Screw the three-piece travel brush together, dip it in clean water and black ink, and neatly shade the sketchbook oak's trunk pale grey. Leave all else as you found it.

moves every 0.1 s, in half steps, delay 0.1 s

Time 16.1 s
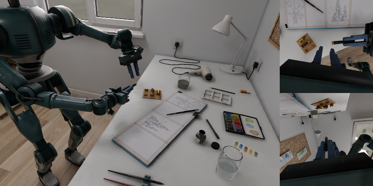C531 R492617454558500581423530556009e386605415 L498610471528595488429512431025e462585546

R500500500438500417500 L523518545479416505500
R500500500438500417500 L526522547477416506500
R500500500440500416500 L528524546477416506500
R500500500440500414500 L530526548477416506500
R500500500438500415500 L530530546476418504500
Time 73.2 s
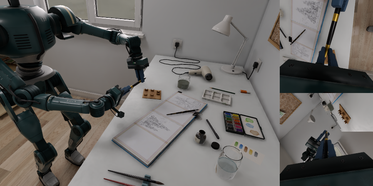C531 R489617451559500581468592523011e383607413 L505619472522596484422527556011e464578549

R500500500554500574500
R500500502567500593500
R500500500570498596500
R500500500570498596500
R500500500570500596500
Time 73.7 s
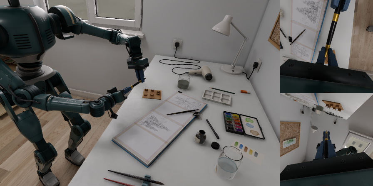C531 R489617451558500581422530556011e383606411 L505619472522596484422527556011e464578549

R500500500570500596500
R500498502570500596500e502498498
R500500502570500596500
R498500502572500596500
R498500502572498596500
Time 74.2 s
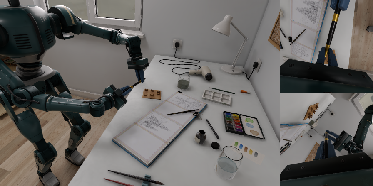C531 R489617451559501581442431543011e383606410 L505619472522596484422527556011e464578549

R500498500567498591500
R500498500544500558500
R500498500518500524500
R500500502
L500500500500500498500
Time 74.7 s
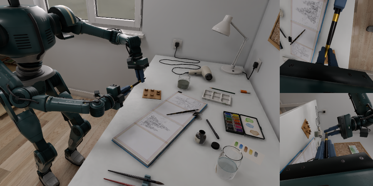C531 R489617451558500581487401510011e383605408 L505619472522596484422527556011e464578549

hold
hold
L500500500500500500525
hold
hold
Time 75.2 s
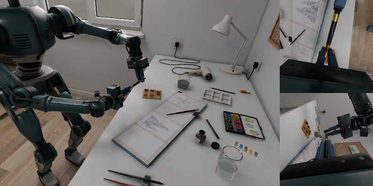C531 R489617451558500581487401509011e383605408 L505619472522596484422527556018e464578549

hold
hold
hold
hold
L498494500
R500500498 L496484503498498500500
